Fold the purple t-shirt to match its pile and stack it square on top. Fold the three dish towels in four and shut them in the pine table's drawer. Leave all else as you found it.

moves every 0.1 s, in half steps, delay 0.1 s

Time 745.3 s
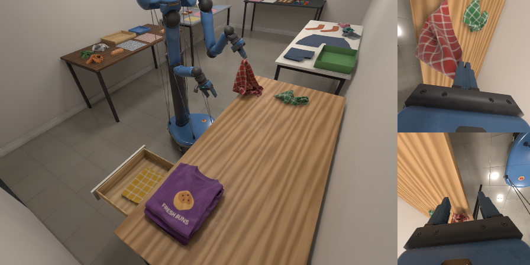C543 R517714579547588504426536557065e446682640 L584665630555575463562434458003e524678700

B476455499
B476455499
B476456499
B477458499
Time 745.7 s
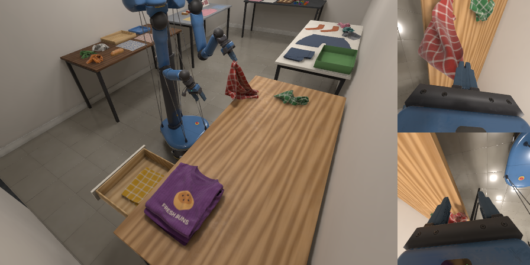C543 R497714568547588504426536557065e426682629 L563665619555575463562434458003e504678689

B478459500
B479461500
B479462500
B480464499
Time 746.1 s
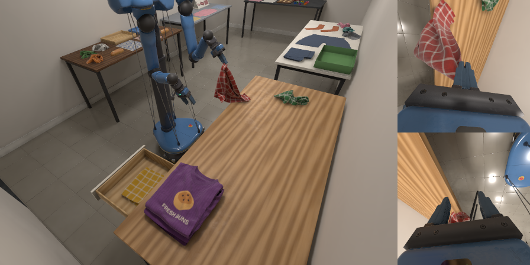C543 R478714558547588504427536557065e407682620 L545665609555575463562434458003e485678679

B482466499
B483468499
B484471500
B485474500
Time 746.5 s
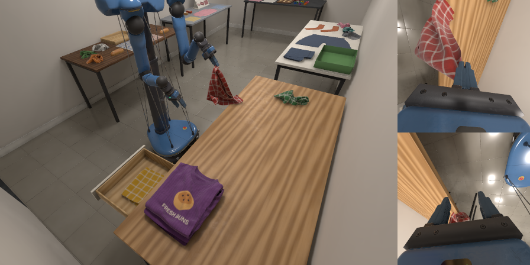C543 R462714550547588504427536557065e391682611 L529664601555575463562434458003e469678671

B487477500
B489479500
B491482500
B492485499
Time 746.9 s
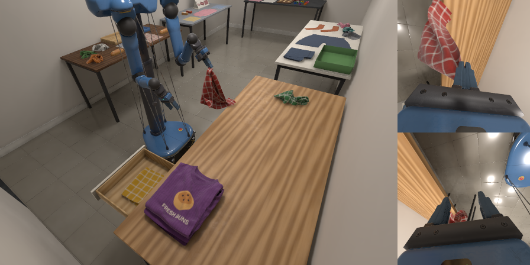C543 R451714544547588504427536557065e380682606 L518664595555575463562434458003e458678665

B494489499
B496492500
B498495500
hold
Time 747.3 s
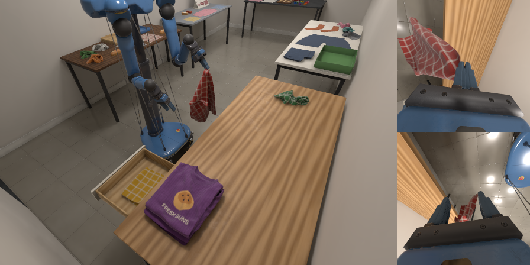C543 R445714541547588504427536558065e375682603 L512665592555575463562434457003e453678662

hold
hold
hold
hold
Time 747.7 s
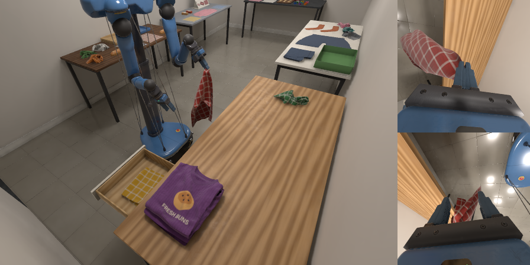C543 R445714541547588504427536558065e374682603 L512665592555575463562434458003e453678662

hold
hold
hold
hold
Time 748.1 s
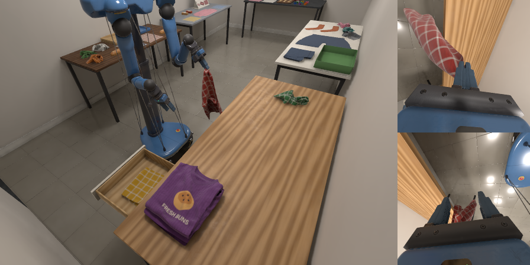C543 R445714541547588504427536558065e374682603 L512665592555575463562434457003e453678662

hold
hold
hold
hold
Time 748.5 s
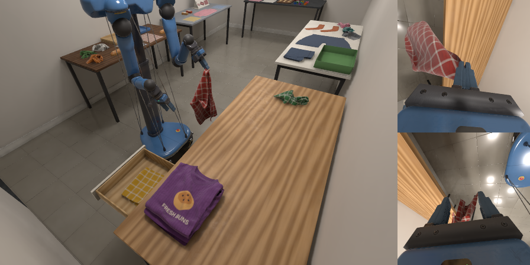C543 R445714541547588504427536558065e374682603 L512665592555575463562434457003e453678662

hold
hold
hold
hold
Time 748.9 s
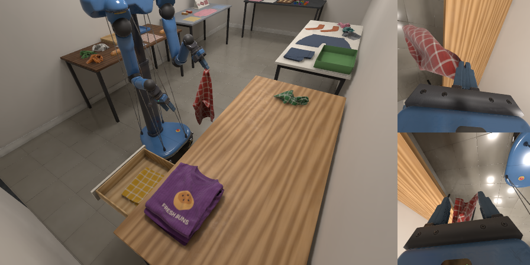C543 R445714541547588504427536558065e374682603 L512665592555575463562434457003e453678662

hold
hold
hold
hold
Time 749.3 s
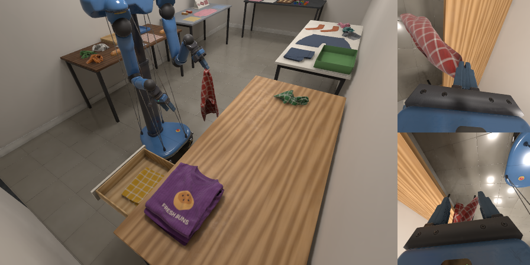C543 R445714541547588504427536558065e374682603 L512665592555575463562434457003e453678662

hold
hold
hold
hold
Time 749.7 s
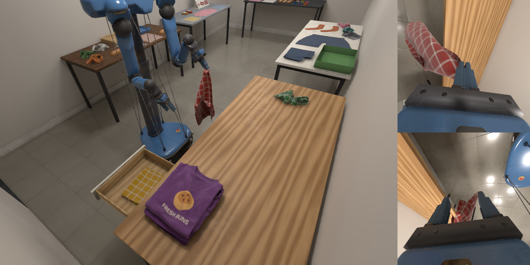C543 R445714541547588504427536558065e374682603 L512665592555575463562434457003e453678662

hold
hold
hold
hold
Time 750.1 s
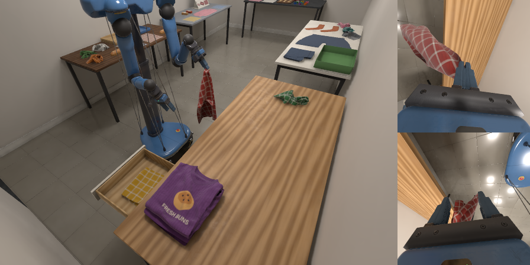C543 R445714541547588504427536558065e374682603 L512665592555575463562434457003e453678662

hold
hold
hold
hold
